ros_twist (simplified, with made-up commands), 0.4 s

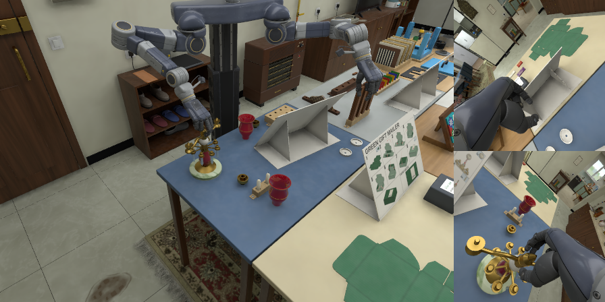R 423 -274 220, 0 0 -100, 88 47 0, 35, tips 15 22 124, 24 72 125, 6 72 125, -10 40 66, -21 39 59. L 581 358 351, 0 5 -100, -99 -15 -1, 12, tips 15 -28 124, 15 -66 125, 6 -43 74, -10 -40 66, -21 -39 60. Base. Camera 1410 -500 917, -74 25 -63, 32 95 0

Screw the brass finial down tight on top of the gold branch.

right_twist: {linear: {x: 0.000, y: 0.000, z: -0.001}, angular: {x: 0.00, y: -0.02, z: 1.24}}
right_gripper: {position: 0.035}
right_thumb: {thumb_x: 0.000, thumb_y: 0.000, thumb_z: 0.000}
right_index: {index_x: 0.000, index_y: 0.000, index_z: 0.000}
right_middle: {middle_x: 0.000, middle_y: 0.000, middle_z: 0.000}
right_ring: {ring_x: 0.000, ring_y: 0.000, ring_z: 0.000}
right_little: {little_x: 0.000, little_y: 0.000, little_z: 0.000}
left_twist: {linear: {x: 0.000, y: 0.000, z: 0.000}, angular: {x: 0.00, y: 0.00, z: 0.00}}
left_gripper: {position: 0.013}
left_thumb: {thumb_x: 0.000, thumb_y: 0.000, thumb_z: 0.000}
left_index: {index_x: 0.000, index_y: 0.000, index_z: 0.000}
left_middle: {middle_x: 0.000, middle_y: 0.000, middle_z: 0.000}
left_ring: {ring_x: 0.000, ring_y: 0.000, ring_z: 0.000}
left_little: {little_x: 0.000, little_y: 0.000, little_z: 0.000}
cmd_vel: {linear: {x: 0.000, y: 0.000}, angular: {z: 0.000}}
